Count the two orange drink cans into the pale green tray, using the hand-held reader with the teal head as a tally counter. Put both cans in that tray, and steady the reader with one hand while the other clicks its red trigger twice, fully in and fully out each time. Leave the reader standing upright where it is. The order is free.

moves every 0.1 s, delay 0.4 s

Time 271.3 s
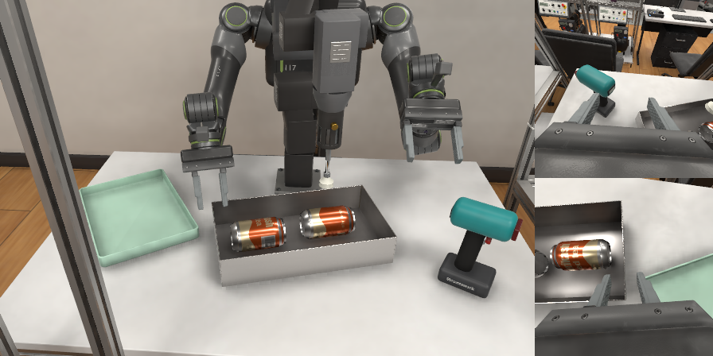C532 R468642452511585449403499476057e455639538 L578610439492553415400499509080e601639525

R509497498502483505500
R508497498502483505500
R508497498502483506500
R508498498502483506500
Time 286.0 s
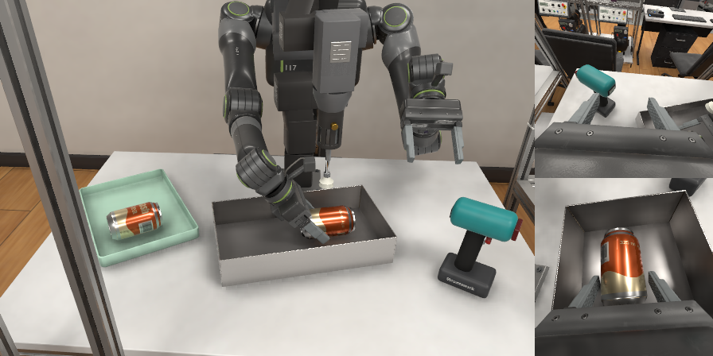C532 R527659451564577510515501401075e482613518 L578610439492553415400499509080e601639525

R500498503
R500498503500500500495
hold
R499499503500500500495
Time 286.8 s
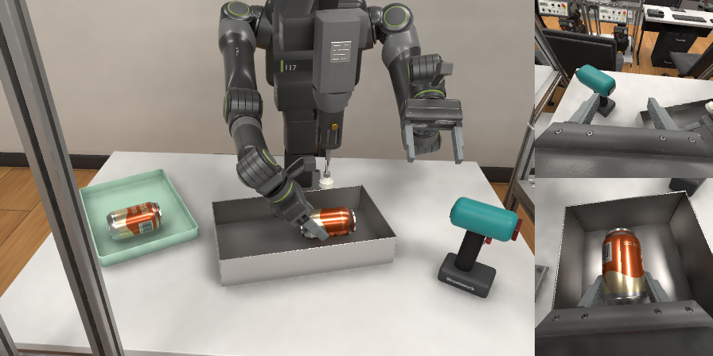C532 R527659451563577510515500401063e482613519 L578610439492553415400499509080e601639525

hold
hold
R499499504
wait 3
R498487504
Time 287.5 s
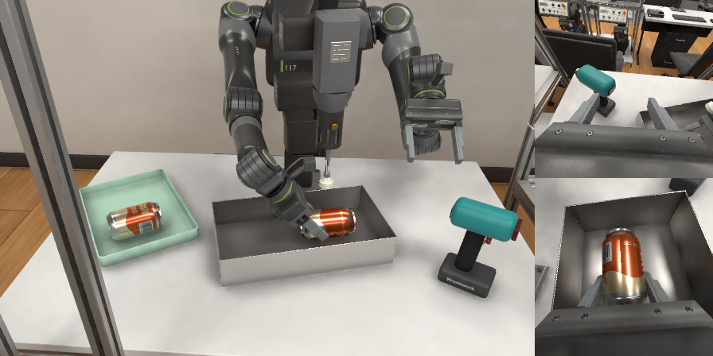C532 R527659451563577510515500401063e482613519 L578610439492553415400499509080e601639525

R496473505
R494461506
R491455507500501499500
R481461509500504499500
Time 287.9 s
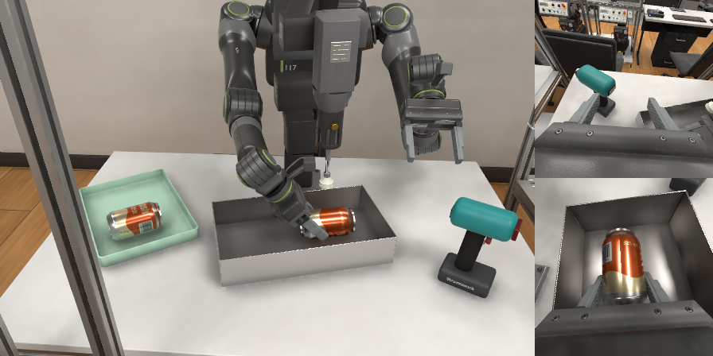C532 R527658451563577510515501401063e481614519 L578610439492553415400499509080e601639525

R470474511500508499500
R460488513501513499500
R453497514501516500500
R450500515500517500500
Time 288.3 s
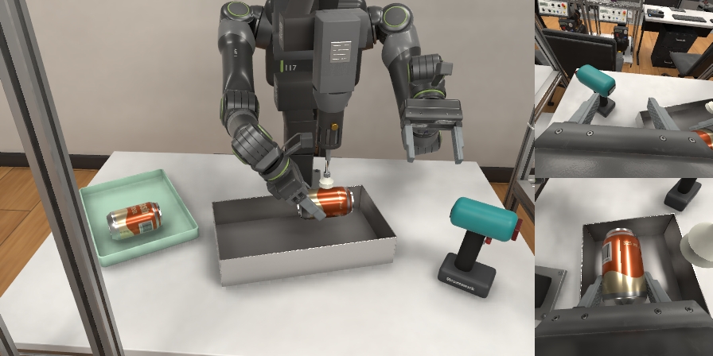C532 R523641453564577508513500401063e477617520 L578610439492553415400499509080e601639525

R449500515500517499500
R449501515501517499500
R450501514501518500500
R450501514500517500500
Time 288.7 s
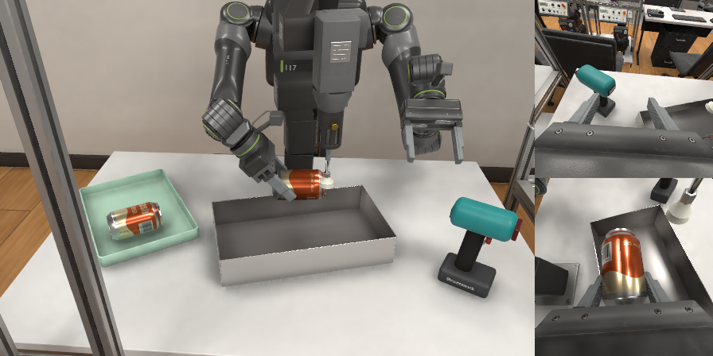C532 R505637458564577495492500400063e462629528 L578610439492553415400499509080e601639525

R450501515500516500500
R450501515500516500500
R450501515500516500500
R449502515500516500500
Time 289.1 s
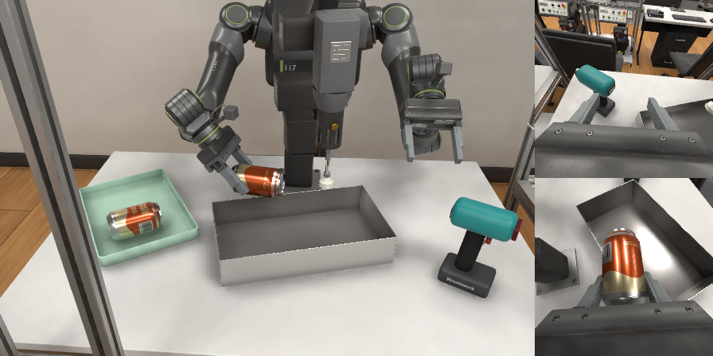C532 R483637464560577478465500406063e443636539 L578610439492553415400499509080e601639525

R449502515500515500500
R450502515500514500500
R450502515500515500500
R450503515500515500500
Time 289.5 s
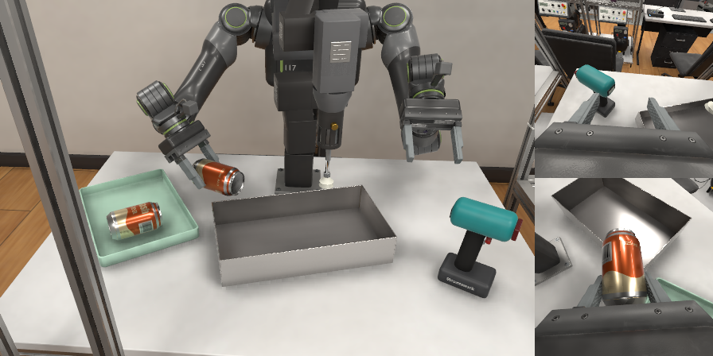C532 R460638471553577464443500418063e424635554 L578610439492553415400499509080e601639525

R450503516500514500500
R450502516500514501500
R451503515500514501500
R456508514499512500500
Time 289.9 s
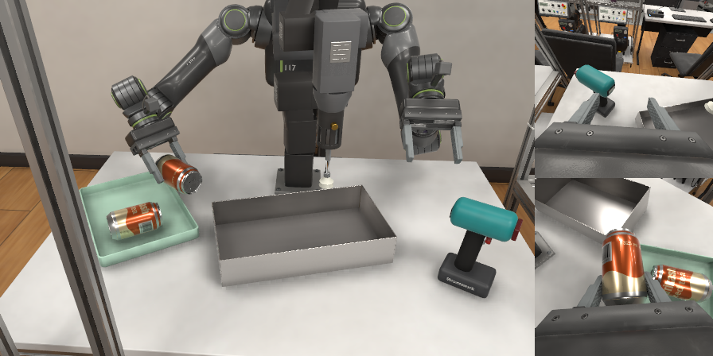C532 R437639477543577453426501433063e408629571 L578610439492553415400499509080e601639525

R463514512499510500500
R475523509500507500500
R487530505
R494528503
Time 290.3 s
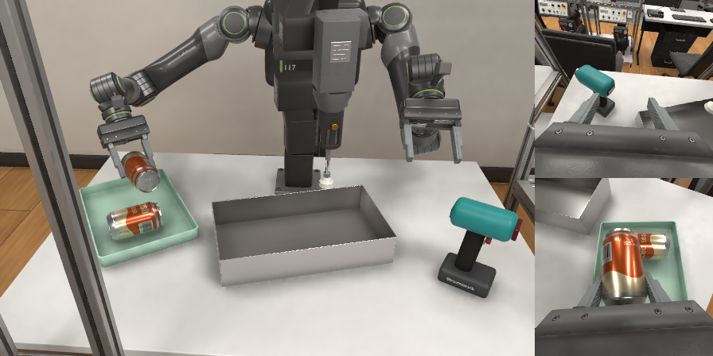C532 R415641484532577445413500450063e397620586 L578610439492553415400499509080e601639525

R498520502500500501500
R500514502
R501510502500500500521
R501505501500500500500
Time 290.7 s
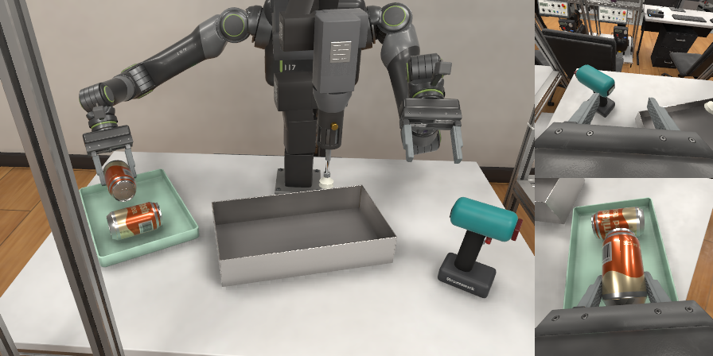C532 R405652487528576442410501457063e398623591 L578610439492553415400499509080e601639525

hold
hold
R501499501
hold
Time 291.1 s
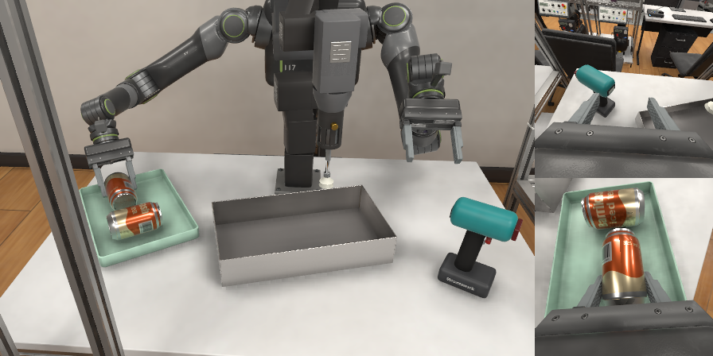C532 R404659487528577442410501457063e400626591 L578610439492553415400499509080e601639525

hold
hold
hold
hold
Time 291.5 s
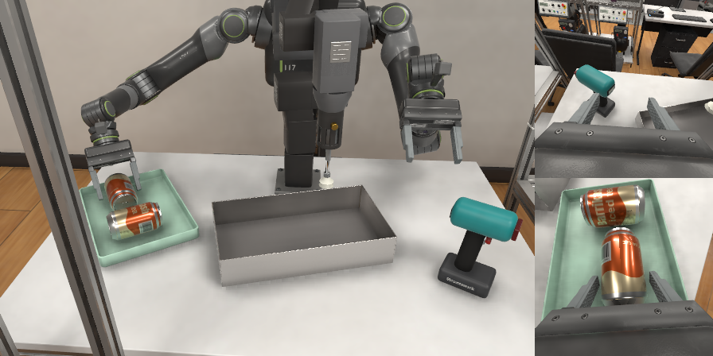C532 R404659487528577442409501457084e400626591 L578610439492553415400499509080e601639525

R502498499
hold
hold
R501499501
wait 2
R501491502
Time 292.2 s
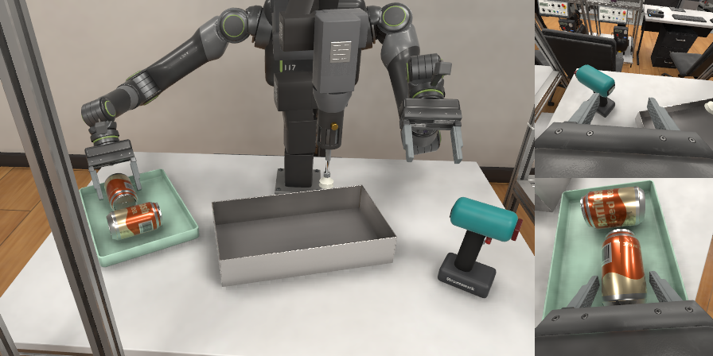C532 R405659486528577442409501458084e400626590 L578610439492553415400499509080e601639525

R500480503500500500495
R500468504
R503461504500501500500
R515467498501502500500
R530480489502504501495
R540489482502505501500
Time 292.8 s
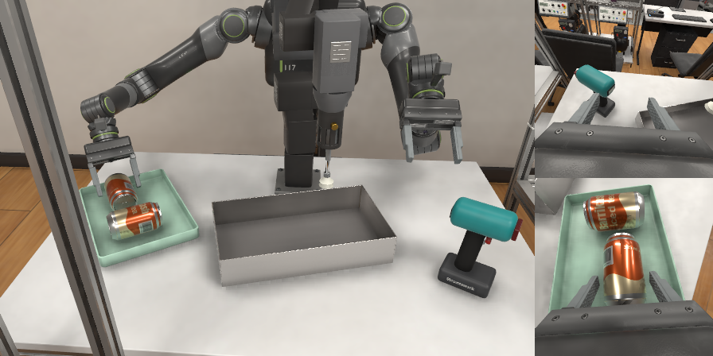C532 R404653487528577442409501458084e397621591 L578610439492553415400499509080e601639525

R544492479503505501495
R545494479503505501500
R545495480503506501495
R545496480503506501500
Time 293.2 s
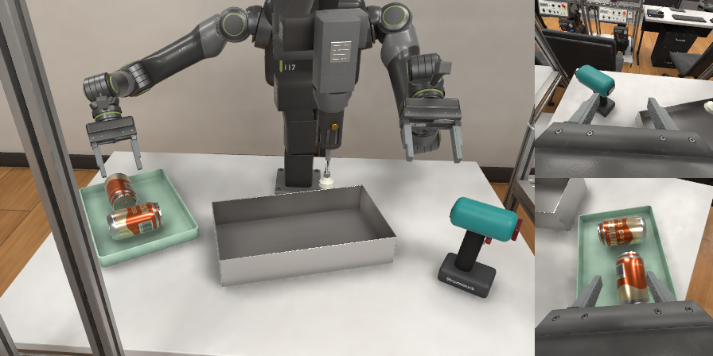C532 R413642484524578443408500462074e399623583 L578610439492553415400499509080e601639525

R545497480502505501495
R545498480502505501500
R545499480503505501495
R545500480503504501500
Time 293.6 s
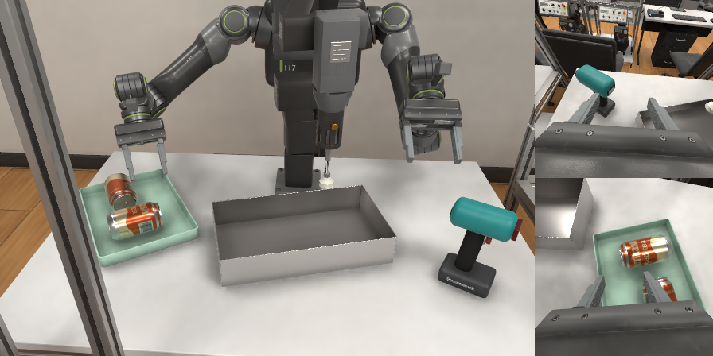C532 R432640474518581444405501470064e415635564 L578610439492553415400500509080e601639525

R543501481502504501495
R535500485501504501500
R526499489501503501495
R514500495
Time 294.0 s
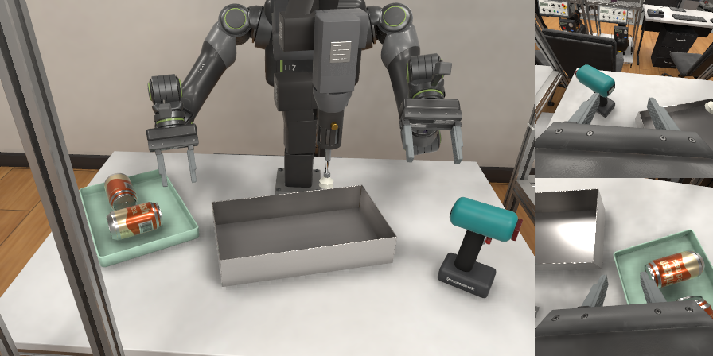C532 R452639465513584447403501477054e439641547 L578610439492553415400499509080e601639525

R505500499500500500495
hold
R499499501500500500497
R500499501500500500491
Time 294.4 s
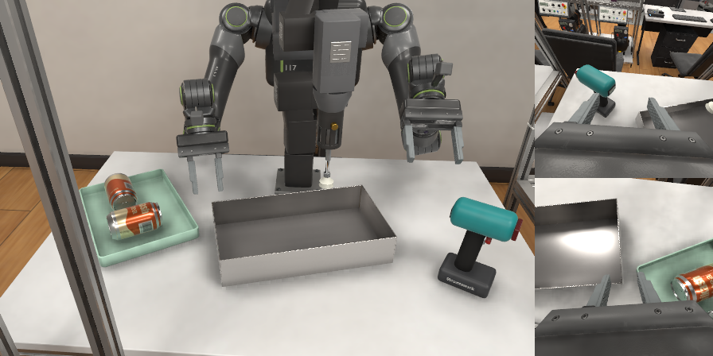C532 R466640458509585448402500482044e453642541 L578610439492553415400499509080e601639525

R501504498
R501512495
R501518493
R502519492
